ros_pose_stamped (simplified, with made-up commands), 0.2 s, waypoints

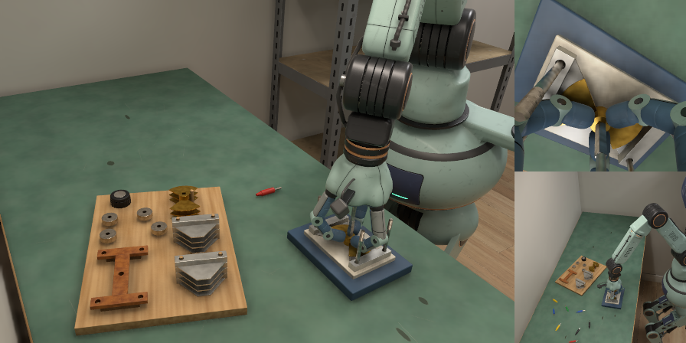R 385 138 31, 1 -1 -100, -18 -98 1, 12, tips 0 -14 131, 12 7 132, -12 6 132. Base. Camera 890 457 497, -59 -62 -52, -74 67 3
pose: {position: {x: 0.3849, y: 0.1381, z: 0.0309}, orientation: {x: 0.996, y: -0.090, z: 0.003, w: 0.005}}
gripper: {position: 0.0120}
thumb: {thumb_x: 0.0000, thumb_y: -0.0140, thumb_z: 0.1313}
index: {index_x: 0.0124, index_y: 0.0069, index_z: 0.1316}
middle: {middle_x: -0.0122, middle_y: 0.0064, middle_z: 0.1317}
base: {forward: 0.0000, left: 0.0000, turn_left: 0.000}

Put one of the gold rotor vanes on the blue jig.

pose: {position: {x: 0.3849, y: 0.1381, z: 0.0329}, orientation: {x: 0.996, y: -0.090, z: 0.003, w: 0.005}}
gripper: {position: 0.0177}
thumb: {thumb_x: 0.0000, thumb_y: -0.0181, thumb_z: 0.1313}
index: {index_x: 0.0154, index_y: 0.0089, index_z: 0.1316}
middle: {middle_x: -0.0152, middle_y: 0.0084, middle_z: 0.1317}
base: {forward: -0.0001, left: 0.0002, turn_left: 0.000}
